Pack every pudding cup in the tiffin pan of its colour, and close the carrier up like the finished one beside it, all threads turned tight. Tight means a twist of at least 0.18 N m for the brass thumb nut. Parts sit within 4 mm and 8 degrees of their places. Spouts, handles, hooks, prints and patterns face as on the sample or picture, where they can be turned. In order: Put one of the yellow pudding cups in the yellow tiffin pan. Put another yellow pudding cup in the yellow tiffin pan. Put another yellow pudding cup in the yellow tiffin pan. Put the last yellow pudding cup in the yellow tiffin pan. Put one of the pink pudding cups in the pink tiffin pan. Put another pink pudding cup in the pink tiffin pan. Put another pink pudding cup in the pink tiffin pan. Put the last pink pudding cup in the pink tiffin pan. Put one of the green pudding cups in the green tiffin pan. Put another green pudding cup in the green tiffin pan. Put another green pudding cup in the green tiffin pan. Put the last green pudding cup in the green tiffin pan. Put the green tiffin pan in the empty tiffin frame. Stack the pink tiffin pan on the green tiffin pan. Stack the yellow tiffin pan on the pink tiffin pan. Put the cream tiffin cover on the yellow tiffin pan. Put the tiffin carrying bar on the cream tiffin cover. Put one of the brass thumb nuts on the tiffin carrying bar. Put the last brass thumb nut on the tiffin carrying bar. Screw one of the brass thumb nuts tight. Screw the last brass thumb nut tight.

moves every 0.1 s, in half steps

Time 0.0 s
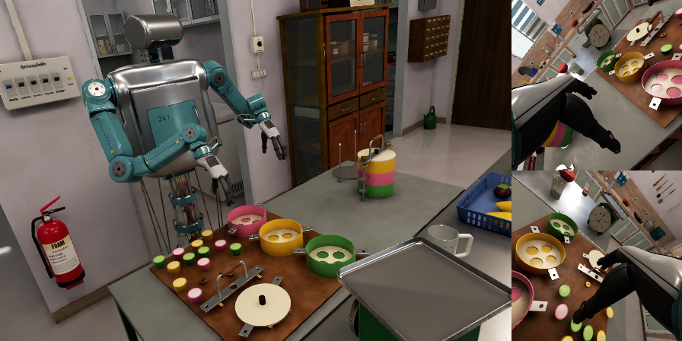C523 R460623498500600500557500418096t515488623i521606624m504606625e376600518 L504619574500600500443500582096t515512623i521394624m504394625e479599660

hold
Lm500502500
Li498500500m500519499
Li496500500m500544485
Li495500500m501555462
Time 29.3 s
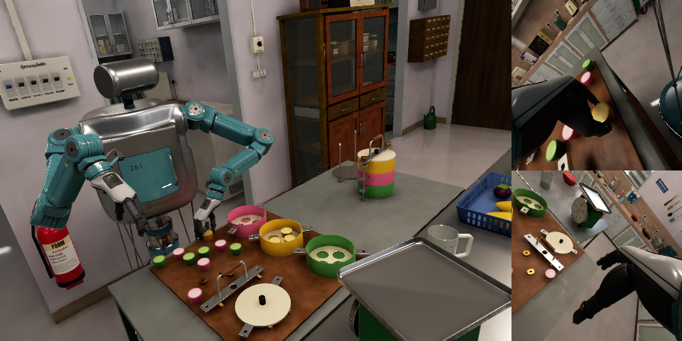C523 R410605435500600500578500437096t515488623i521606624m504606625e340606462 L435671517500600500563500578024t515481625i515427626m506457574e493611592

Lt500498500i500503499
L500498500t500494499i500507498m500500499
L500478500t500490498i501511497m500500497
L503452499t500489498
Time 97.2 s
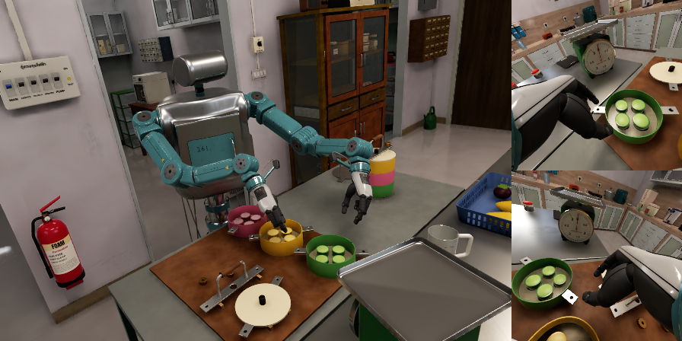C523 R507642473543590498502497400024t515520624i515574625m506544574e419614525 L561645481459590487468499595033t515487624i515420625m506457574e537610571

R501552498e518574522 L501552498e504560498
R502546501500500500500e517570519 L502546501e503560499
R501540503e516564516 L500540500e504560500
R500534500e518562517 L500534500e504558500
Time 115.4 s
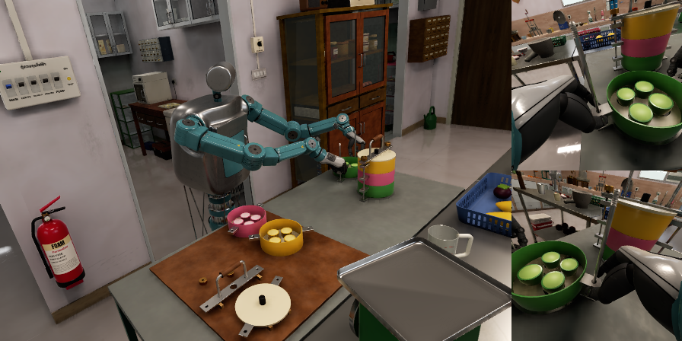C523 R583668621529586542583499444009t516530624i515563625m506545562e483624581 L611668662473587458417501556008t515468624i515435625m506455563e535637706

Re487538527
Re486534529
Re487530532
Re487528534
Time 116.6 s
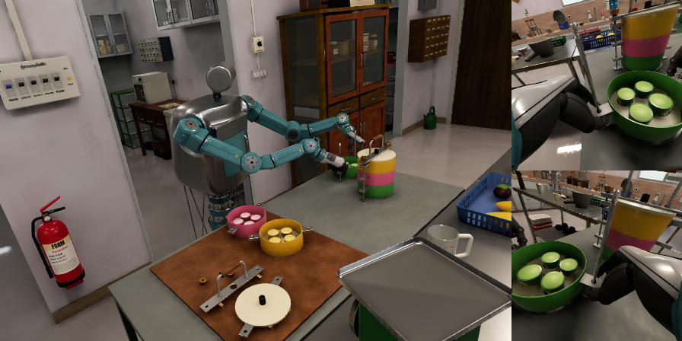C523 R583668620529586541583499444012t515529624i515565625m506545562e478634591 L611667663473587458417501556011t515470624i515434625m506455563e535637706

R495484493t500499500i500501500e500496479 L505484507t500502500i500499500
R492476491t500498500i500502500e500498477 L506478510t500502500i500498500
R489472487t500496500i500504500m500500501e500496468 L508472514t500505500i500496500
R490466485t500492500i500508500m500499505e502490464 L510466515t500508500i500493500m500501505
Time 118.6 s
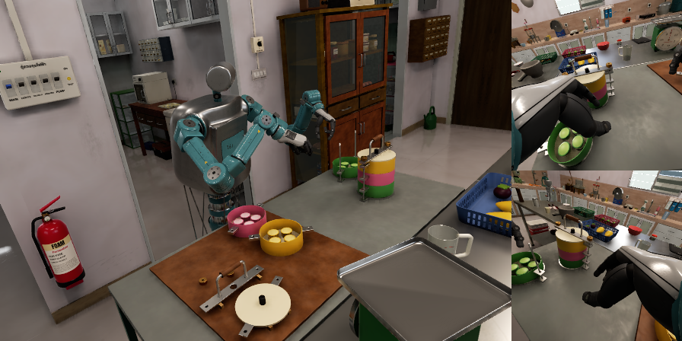C523 R534624576529586542584498446024t515520624i515574625m506543574e452624536 L563624623474587458416501554023t515480624i515426625m506457574e533640696

R407502417501498503500 L404500415500498500500e495502460
R407502417 L403500417e492500449
R405502416 L403498417e490498441
R405502416499498502500 L404498415499500502500e500486444
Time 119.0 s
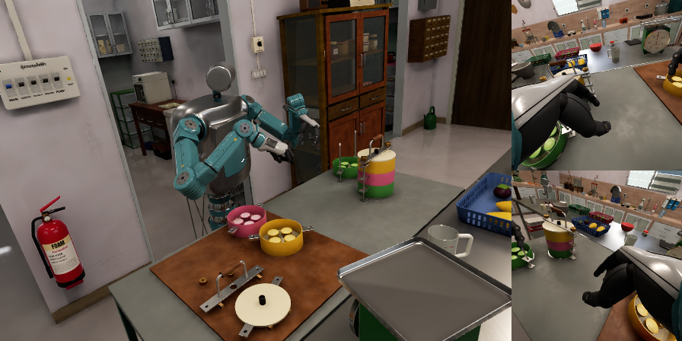C523 R514624559528586542584499446024t515520624i515574625m506543574e427623526 L542624605475587458415501553023t515480624i515426625m506457574e532640685

R407502417 L404498415e512466454
R411500422502498501500 L407500421e521452459
R433498441 L428500440e519456467
R456500461 L454502460e512468475
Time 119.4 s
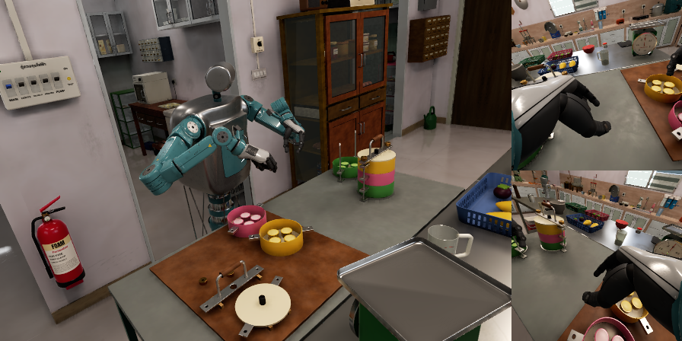C523 R497624544527586543585499448024t515520624i515574625m506543574e399613523 L525624590475587458415501553023t515480624i515426625m506457574e535631676

R469502470 L469502470e507474479
R469502470 L469500473e506474478
R469500470e451454509 L466498471e504474477
R465498468499498502500e466506515 L462500467500498500500e502468471
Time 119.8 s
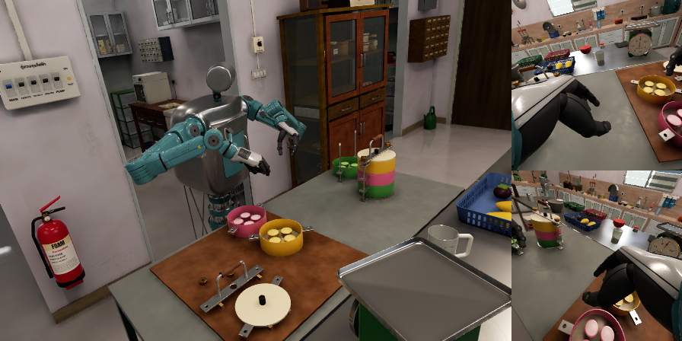C523 R491624538527586543585499448024t515520624i515574625m506543574e387603524 L518624584474587458415501553023t515480624i515426625m506457574e536626671

R451498456e476572526 L448500454e501452457
R433502441e478596534 L433500441e495444444
R419506428e477586540 L418502430499500502500e475456426
R413510423 L410504423e463454419
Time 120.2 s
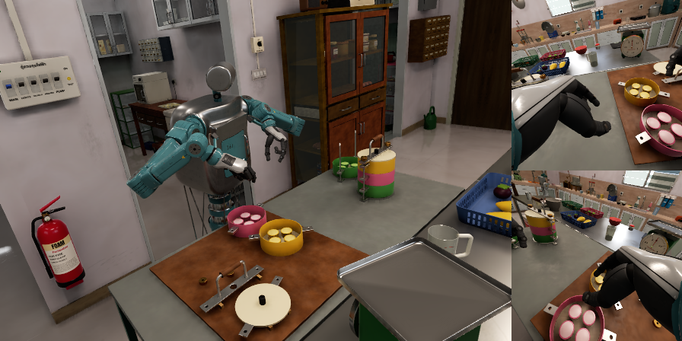C523 R478624528526586543586499448024t515520624i515574625m506543574e382619531 L505624573474587457415500552023t515480624i515426625m506457574e534616660

R414530425 L408524422e463438424
R421558432499498502500 L414550428500498500500e463434435
R442586448 L435580444e467460453
R463606467 L461604464e473508475
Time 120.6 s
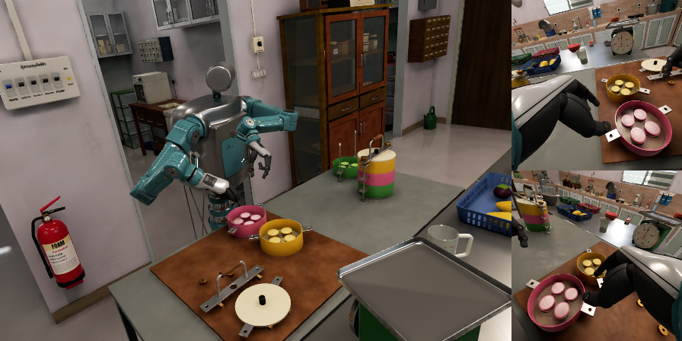C523 R461638513526586543586500449024t515520624i515574625m506543574e378631540 L487637557475587457414500551023t515480624i515426625m506457574e526604646

R483612486 L482614483e481544494
R496602495 L494608494e482572508
R499580497 L498586499e483572513
R500558500500498500500 L501562503e486558513
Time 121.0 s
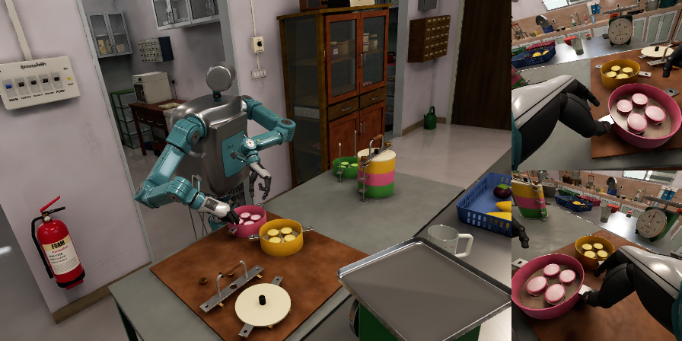C523 R460656511526587543586500449024t515520624i515574625m506543574e377639548 L485656555474587457414500551023t515480624i515426625m506457574e522617646

R500534500 L501536503e491536508
R502514501 L502516501500498500500
hold
hold
R500502500 L500502500i500499500
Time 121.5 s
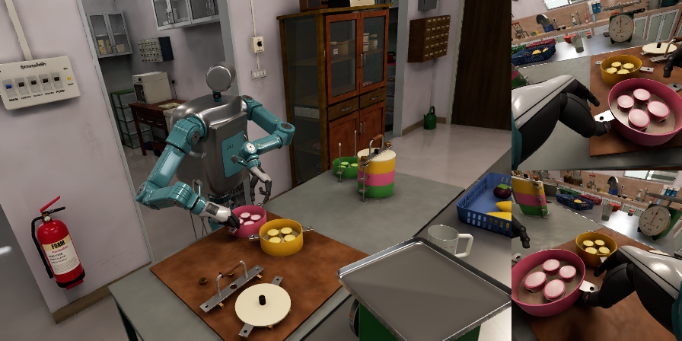C523 R460661512525586543587500450024t515520624i515574625m506543574e378641549 L486661555475587457414500550023t515480624i515426625m506457574e521621647

R500514500t500504501i500495500 L500512500t500496500i500504500e493520505
R500526500 L500526500e488536509
R501530498t500504500i500495500 L500530500e488532509
R500526500t500505500i500495500 L500526500t500497500i500504500e493518505
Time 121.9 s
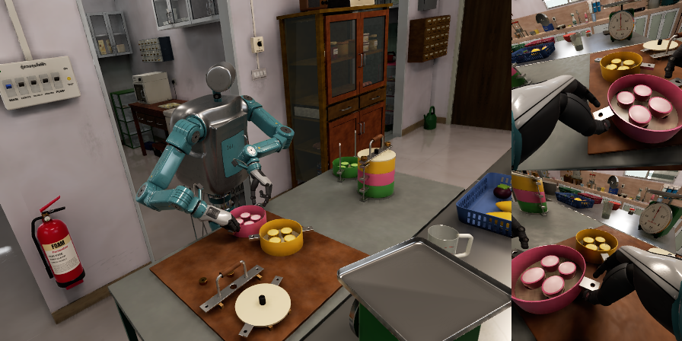C523 R460665512525586543586500450018t515523625i515570625m506543574e378642551 L486665555475587457414500550018t515477624i515429625m506457574e519627648

R500516500t500505500i500495500 L500518500t500497500
Ri500495500 Li500504500
Rt500505500i500495500 Lt500497500i500504500
R500500500t500505500i500495500 Lt500497500
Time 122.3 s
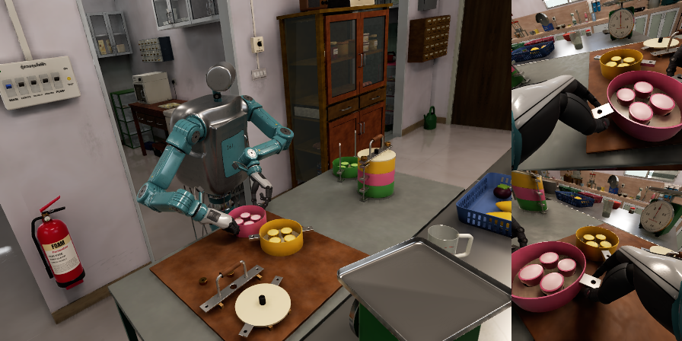C523 R460667512525586543587500450012t515527625i515565626m506543574e378643551 L486667555475587457414500551014t515474624i515433625m506457574e518628649

Rt500504499i500496499 Lt500497500i500504500
Rt501512496i502488496m500500498 Lt500497500i500504500
Rt501519493i503481493m500500497 Lt500501500i499500500
Rt501520493i503480492m500500497 Lt500493498i501507498m500500499
Rt501521493i503480492m500500497 Lt501485496i502514495m500500497
Rt502521493m500500497 Lt502480494i504519493
Rm500500497 Li503518494m500500497
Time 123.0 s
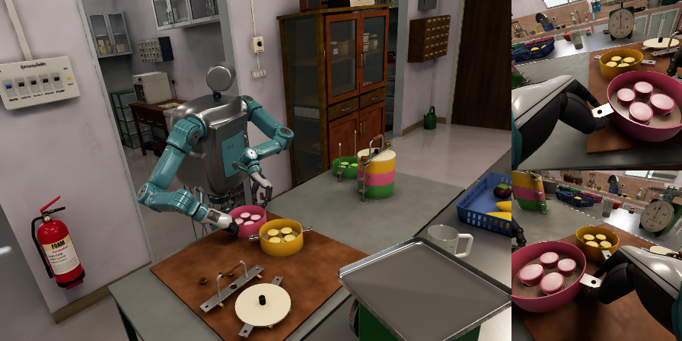C523 R460667512525586543586500450009t515530624i515562625m506544569e378643551 L486667555475587457414500550008t516470624i516437625m506457571e518628649

Rm500500497 Lt502481494i503518494m500500497
Lm500500497
Rm500500497 Lm500500497
Lm500500497
R500496500m500500497 L500498500
R500494500 L500494500m500500497
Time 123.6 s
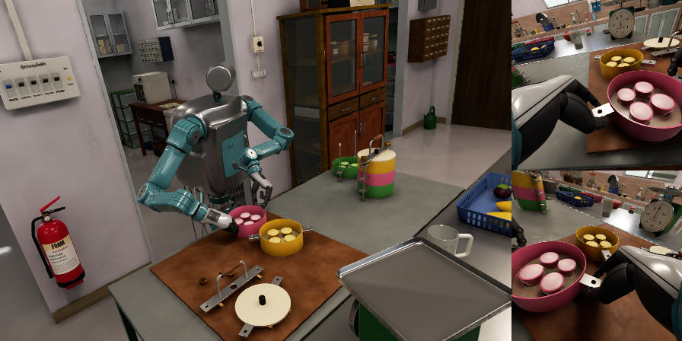C523 R460667512525587543586500450009t515530624i515562625m507544565e378643551 L486667555475587457414500550008t516470624i517437625m506457566e518628649

R500482500 L500482500
R500468500m500501499 L497468501
R500450500 L499450502m500499498
R500430500 L500430500e510468490
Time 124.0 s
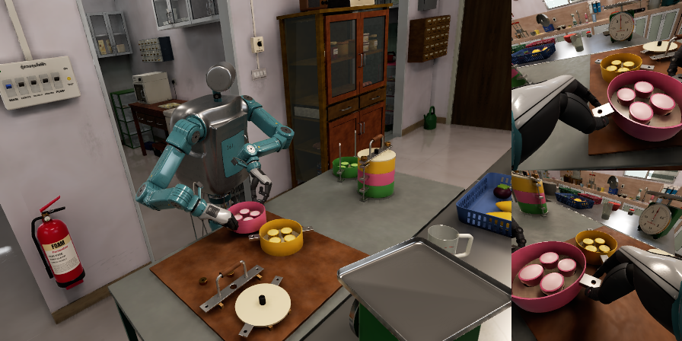C523 R460663511525587543586500450009t515530624i515562625m507544563e378641549 L485663555475587457414500550008t516470624i517437625m506457564e519625648

R509414508 L511414509e524454495
R526408524500502500500 L528408523e546428508
R547414543 L550414542500502500500e564422530
R564426557 L567428557e569442553
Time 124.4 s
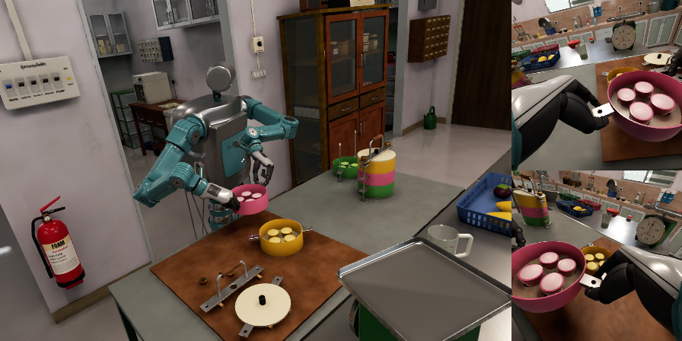C523 R465643516526587543586500449009t515530624i515562625m507545563e379635543 L491643560475587457414500551009t516470624i517437625m506456563e528612650

R574442568 L578442565e567468573
R581452572500502500500 L584454571500502500500e562478584
R583458573 L584458571e557480590
R583462573 L582462570500502500500e549482592
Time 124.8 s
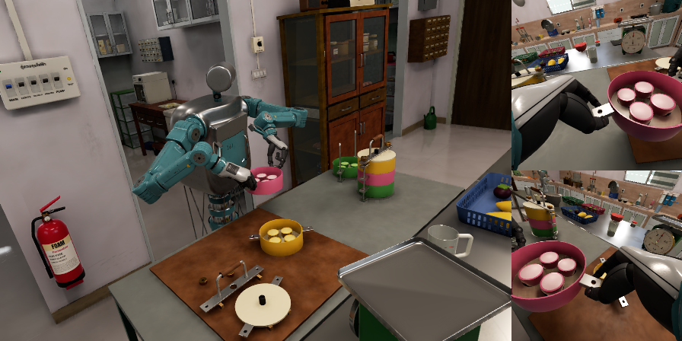C523 R482632531525587542586500448009t515530624i515562625m507545563e385625532 L508632574474586457414500552009t516470624i517437625m506456563e541607667

R576464569501502498500e555446453 L580464566e538482591
R568466562e575484469 L571466561502502501500e529484586
R566468558e598516482 L568468558e522484579
R574466561501502498500e619528490 L574468561500502500500e518484586
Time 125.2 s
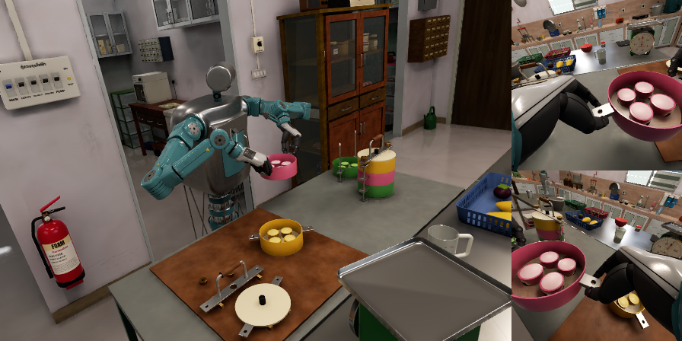C523 R495626543526587542585500447009t515529624i515562625m507545563e401620525 L522626586474587457415500553009t516470624i517437625m506456563e547603685

R580464569 L581464567e514482593
R586462575 L586464575500502500500e507482596
R585466576 L586468575e499484594
R585470576500502500500 L589472574e493488588
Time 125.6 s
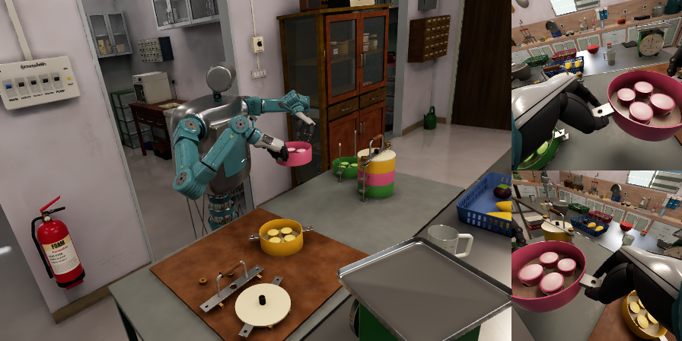C523 R515618560526587542585501447009t515530624i515562625m507545563e430623526 L542618603473587458416500554009t516470624i517437625m506456563e549600705

R585476576 L588476576500502500500e488490581
R587484577 L590484577e485494579
R587488577499502497500 L590488577500502500500
R586492579 L588492576
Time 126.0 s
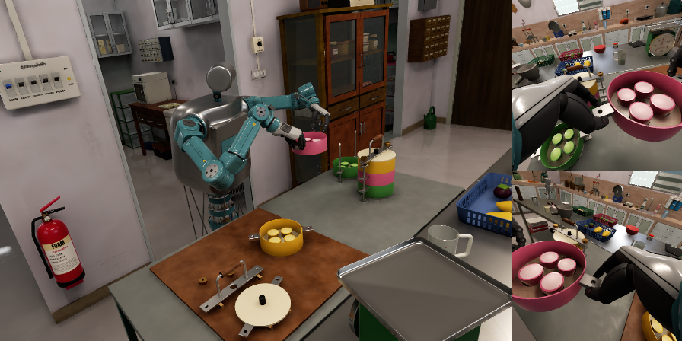C523 R533615576526587542584501446009t515530624i515562625m507545563e454620535 L561615619473587458416500555009t516470624i517437625m506456563e546598721

R587494577 L590496577500502500500
R587498577501502498500 L590498577
R587500577 L590500577
R587498577 L590500577500502500500
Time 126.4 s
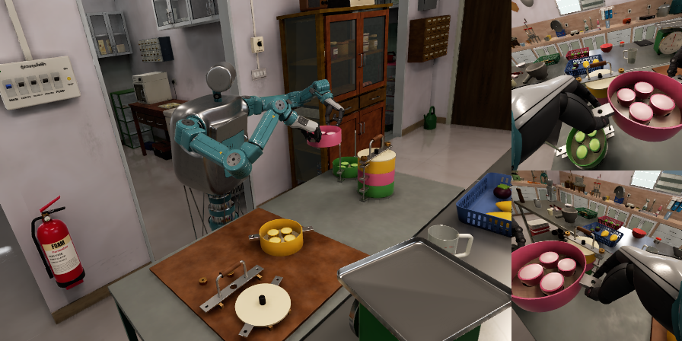C523 R552614593527587541583500445009t515530624i515562625m507545563e472616549 L580614635472586458417500555009t516470624i517437625m506456563e543599730

R587498577500502500500 L590498577
R587500577e556460576 L590500577501502498500e499492502
R587500577e547440566 L588500576e504490493
R586504575e539426564 L587504573e508492482
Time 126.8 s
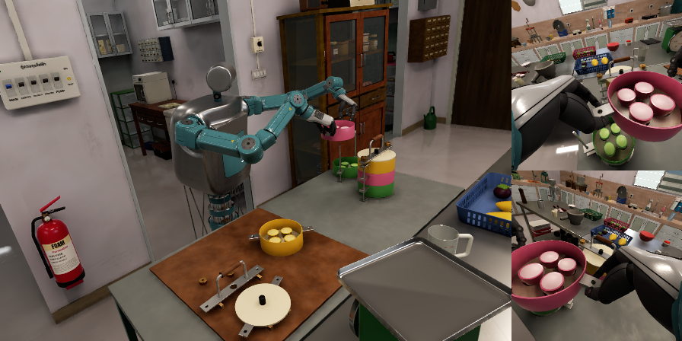C523 R570615610527587541583501444009t515530624i515562625m507545563e484607565 L599614652471586458417500556009t516470624i517437625m506456563e542598731

R581512572501502498500e533426572 L582512570500502500500t503481494m500499500
R557532549502502497500e518456549 L557532549
R528552520e503488511 L525554521
R506556501e499504490 L504558500
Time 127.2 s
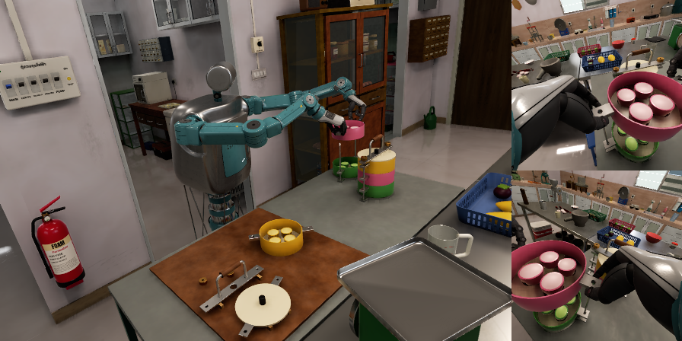C523 R583621621528587540582500443009t515530624i515562625m507545563e488597576 L612621663471586458418500557009t516470624i517437625m506455563e544599727

R500544496e498502487 L499544497
R500524500e498496492 L500524500
R499508502500500500500e499498497
R498500499
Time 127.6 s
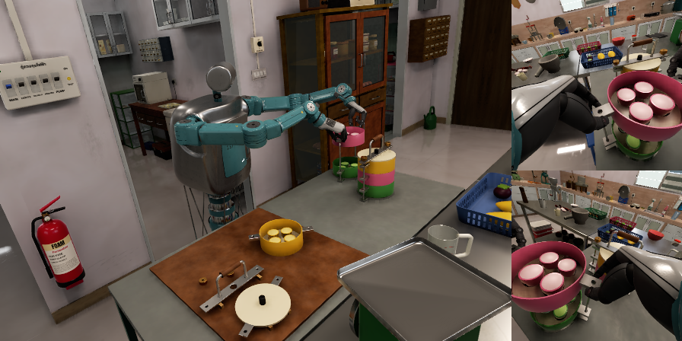C523 R583628621528587541582500443009t515530624i515562625m507545563e488597574 L612628662471586459418500557009t516470624i517437625m506455563e543602728

R498498499 L498498499
hold
R497500501 L497500501
R497504501e498496496 L497504501
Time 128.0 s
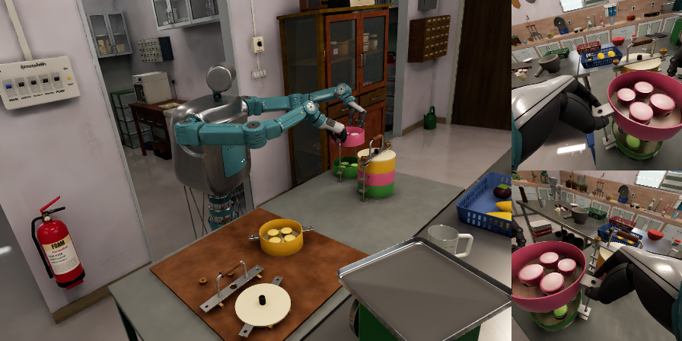C523 R583628621528587541582500443009t515530624i515562625m507545563e488597574 L612628662471586459418500557009t516470624i517437625m506455563e543602728

R499508502e498490496 L497508501
R500508500e502494501 L498508499
R500510500e499494497 L500510500
R500510500e499494497 L500510500
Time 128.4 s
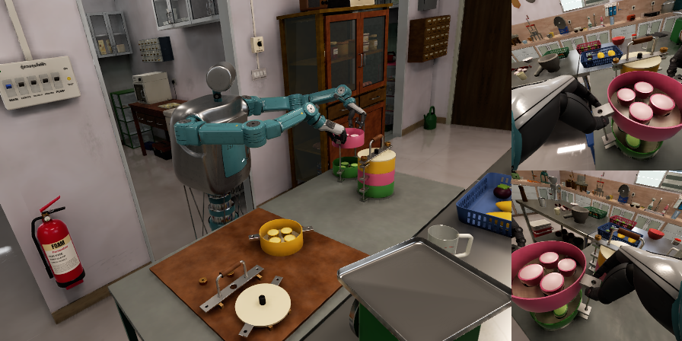C523 R583630621528587541582500443009t515530624i515562625m507545563e488596573 L611630662471586459418500557009t516470624i517437625m506455563e543602728

R500510500e502494501 L498510499
R500510500e500496500 L498510499
R498510499e499498497 L498510499
R498510499 L500510500
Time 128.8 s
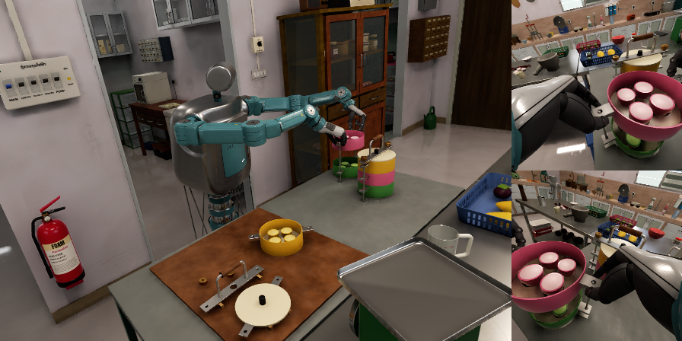C523 R583632621528587541582500443009t515530624i515562625m507545563e488595573 L611632662471586459418500557009t516470624i517437625m506455563e543604728

R500506500 L500506500
hold
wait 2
R499500502 L500500500
R500498504 L502498501
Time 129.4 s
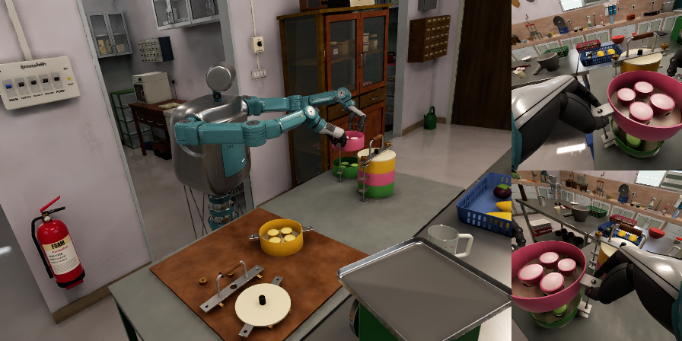C523 R582633621528587541582500443009t515530624i515563625m507545563e488595573 L611633662471586459418500557009t516470624i517437625m506455563e543604728

R500498504500502500500 L503498502500502500500
R501500503 L502500501
R500502500 L500504500
hold
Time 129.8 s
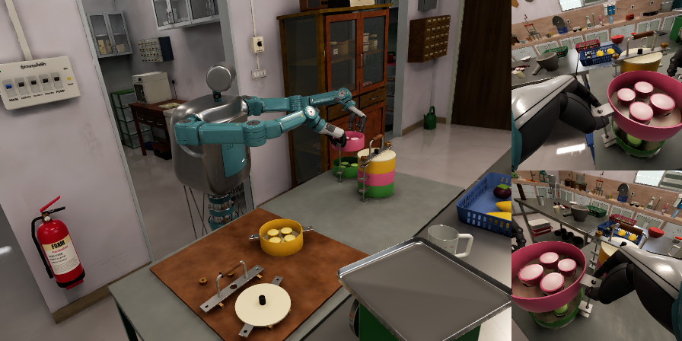C523 R583634621529587541582500442009t515530624i515563625m507545563e488595574 L612634663471586459418500558009t516470624i517437625m506455563e543604728

R500500500
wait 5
R499500502
hold
hold
hold
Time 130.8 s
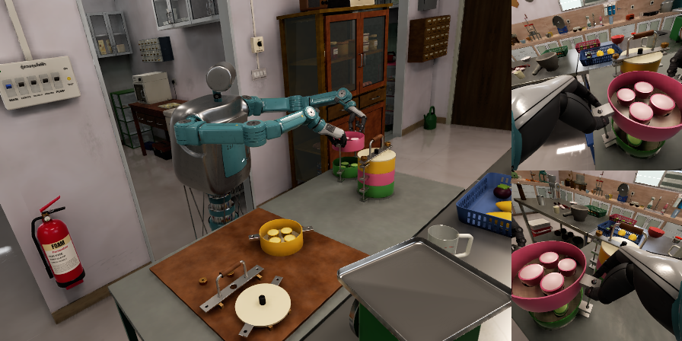C523 R583634621529587541582500442009t515530624i515563625m507545563e488596574 L612634663471586459418500558009t516470624i517437625m506455563e543604728

R500516500 L498516499
R500534500 L498536499
R500554500 L500554500
R499562502 L500562500
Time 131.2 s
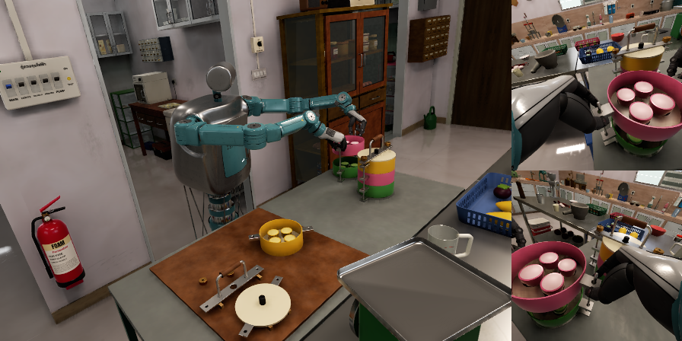C523 R583641621529587541582500442009t515530624i515563625m507545563e488599574 L612641663471586459418500558009t516470624i517437625m506455563e542607728

R499562502 L498560499
R500554500e497524505 L498554499
R500540500e499514506 L498540499
R499526502 L500526500
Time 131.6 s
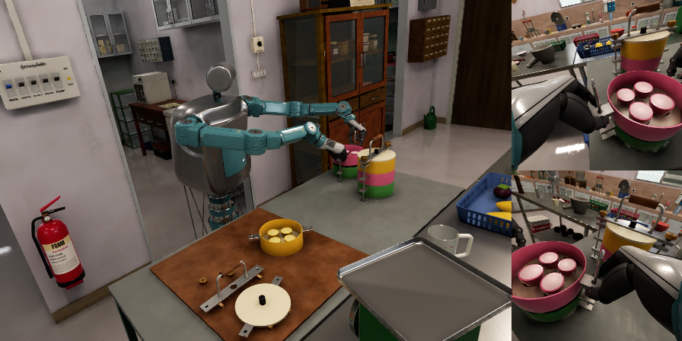C523 R583652621529587541582500442009t515530624i515563625m507545563e487605575 L612652663471586459418500558009t516470624i517437625m506455563e542612727

R499512502 L500512500
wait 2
Rt502516495i502485495 Lt503486496i501514496
R498498499t501505499i501495499 L500498500t501495499i500505499
R498496499t500499500i500501500 L501496503t500501500i500499500
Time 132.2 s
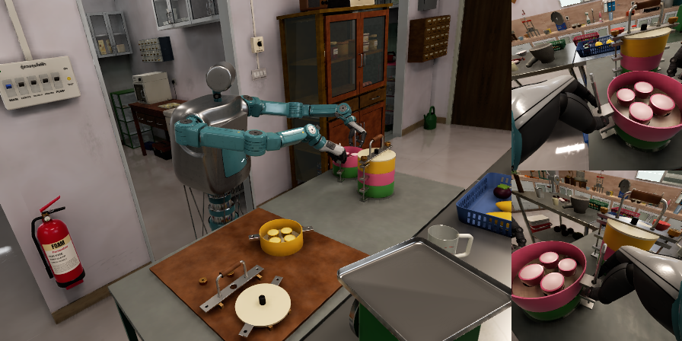C523 R582654621529587541582500442009t515530624i515563625m507545563e487606575 L612654663471586459418500558010t516470624i516436625m506455563e542612726

R498492496i500501500 L502492504t500501500i501499500
R495484493t500498500i500501500 L505484507t500502500i501498500
R493478489t500498500i500502500 L506478510t500502500i500498500
R490472485t500494500i500505500m500500502 L508472514t500506500i500494500m500501502
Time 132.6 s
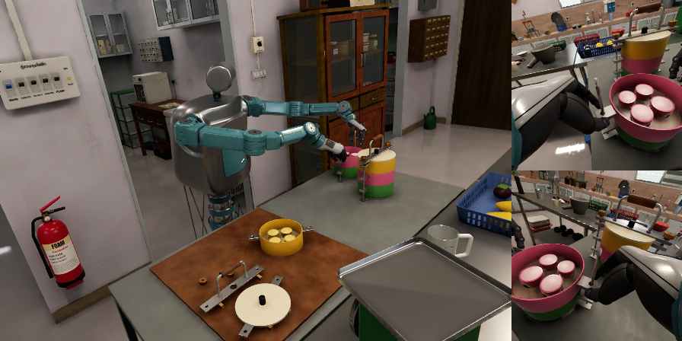C523 R582651620529587541582500442013t515527624i515566625m507545563e487605573 L613651664471586459418500558013t516473624i517434625m506455563e542611726

R488466484t500492500i500508500 L512466516t500507500i499493500m500501505
R493458489t500494500m500498507 L507454511m500502507
R498450496m500498508 L502442504t499503500i499497500m500501507
R500432500499502502500m500499507e502458497 L501420498500502500500m500500506
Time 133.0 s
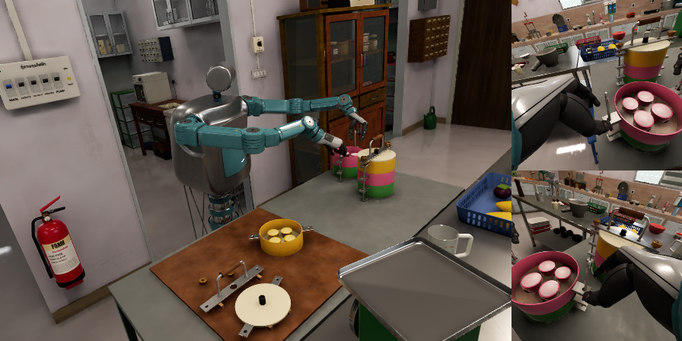C523 R580642618529587541582500442023t515520624i515573625m507543569e486601569 L614642666471586459418500558022t516479624i516427625m506457570e543607726

R498412496499506502500m500501505e504446500 L497400489500506500500
R490400485500508500500e496444486 L490390469500508500500
R478398469500508500500e488438472 L481394448500510500500m500500501
R465414445502510501500e474444448 L471420417502510501500m500500501
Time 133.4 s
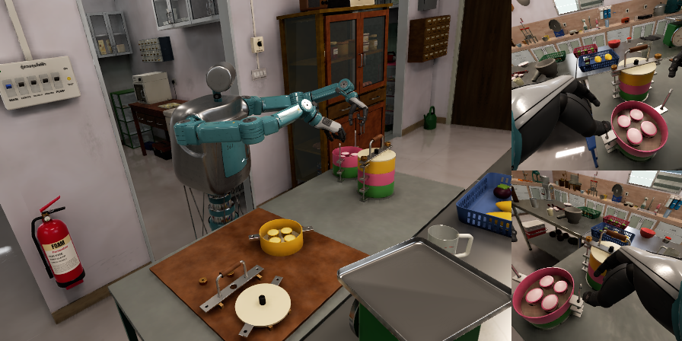C523 R579625616530587539579500439024t515520624i515574625m507544574e485589566 L613622662469586460421500561023t515480624i516427625m506456573e546598722

R450436426502510501500e463460428 L464450394502510501500
R442466412500510500500e452482415 L458478379500510500500e511490453
R440484408500510500500e445494415 L460492380498508499500
R444494417500508500500e447498428 L461498390498508499500
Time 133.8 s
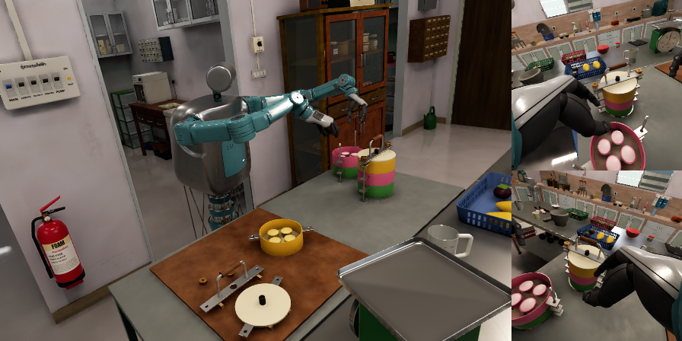C523 R567613597534587537574500432024t515520624i515574625m507544574e476583550 L604613636466587463426500567023t515480624i516427625m506456574e549595711

R453500429499506502500 L465502404500508500500
R465502448499504502500 L475500426500506500500
R477502464502504501500 L485500450
R488500481 L493500475
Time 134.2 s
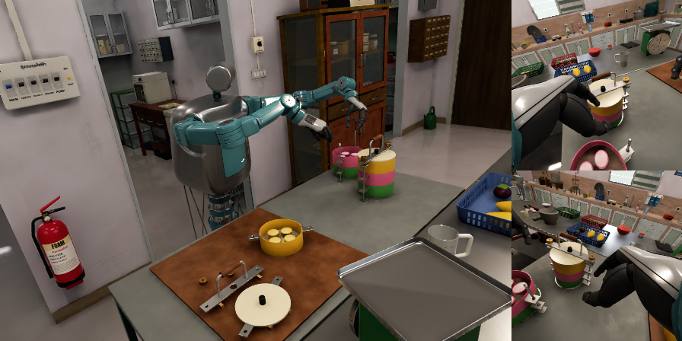C523 R559613586535587536571500430024t515520624i515574625m507544574e467584540 L599613621465587465429499570023t515480624i516427625m506456574e549595702

hold
L500500500
hold
B500500499
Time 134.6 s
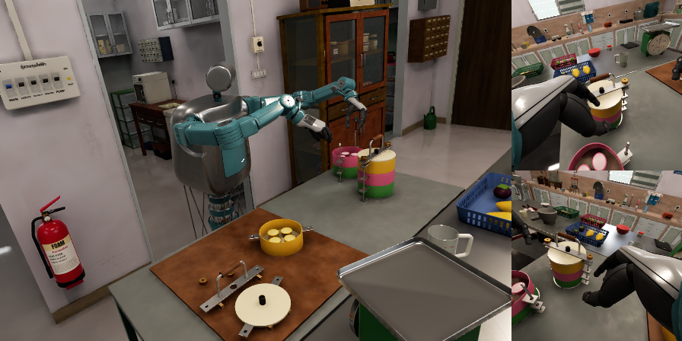C523 R558613584535587536571501429024t515520624i515574625m507544574e467584539 L598613619465587465429500570023t515480624i516427625m506456574e549595701

B503500492
B507500479
B511499465
L501502498500502500500 B515499452
